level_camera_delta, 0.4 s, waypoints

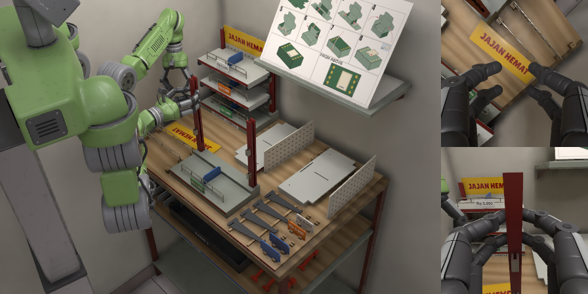R -149 912 1370, 74 0 67, 67 0 -74, 12, tips 18 -14 145, 18 14 145, -18 14 145, -18 -14 145. L -220 973 1507, -2 98 -18, -100 0 6, 34, tips 19 25 147, 18 -24 147, -18 -24 147, -18 25 147. Base. Camera 2062, -4 64 77, 100 6 0

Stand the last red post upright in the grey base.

R500528500500500500488t500524488i500467481m500466480r500533481 L500500500500500500499i500500500m500500500r500500500 B500500500
